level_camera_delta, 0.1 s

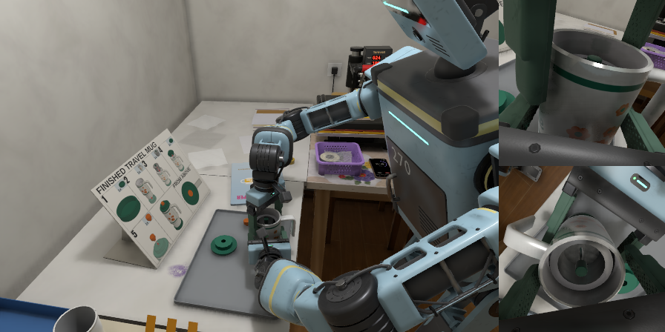R 24 615 735, 0 100 1, -68 0 -73, 97. L 24 661 741, -3 16 99, 100 0 3, 82. Base. Camera 755, -2 51 86, 100 4 0

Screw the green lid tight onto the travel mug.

R500500500500500500505 L500500500500500500490 B500500500
